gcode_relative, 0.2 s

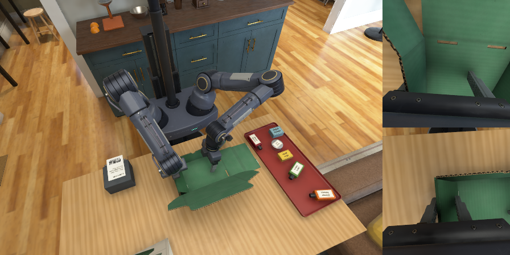R 412 -124 53, -33 6 -94, 1 100 5, 34. L 409 44 15, 3 -16 -99, 100 0 3, 88. Base. Camera 849 -153 901, -60 17 -78, 35 93 -6

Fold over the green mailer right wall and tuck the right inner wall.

T1 G91 G1 X1.0 Y-4.9 Z-1.1 A-2.1 B4.6 C0.3 S24.3
T2 G91 G1 X0.0 Y0.3 Z0.0 A0.0 B0.0 C0.0 S88.3
